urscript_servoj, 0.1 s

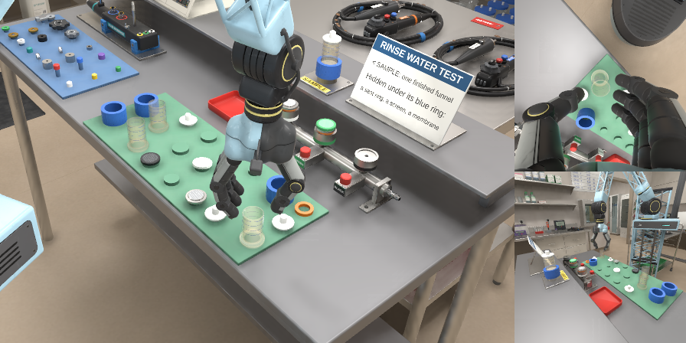R joints 52 35 24 124 -26 28 -116, 506 -274 955, -1 4 -100, -29 96 4, 51, tips 0 -40 176, 30 34 178, 0 33 178, -30 34 178. Torso joints 597. Camera -231 -595 1626, 73 32 -60, 42 -91 4
servoj([0.9118, 0.6039, 0.4125, 2.1588, -0.4490, 0.4879, -2.0273])
rq_move(170)
set_thumb([0.000, -0.040, 0.176])
set_index([0.030, 0.034, 0.178])
set_middle([0.000, 0.033, 0.178])
set_ring([-0.030, 0.034, 0.178])
set_torso([0.597])

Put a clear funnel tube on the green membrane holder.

servoj([0.8968, 0.6255, 0.3944, 2.1571, -0.4635, 0.4670, -2.0152])
rq_move(173)
set_thumb([0.000, -0.037, 0.176])
set_index([0.030, 0.033, 0.178])
set_middle([0.000, 0.032, 0.178])
set_ring([-0.030, 0.033, 0.178])
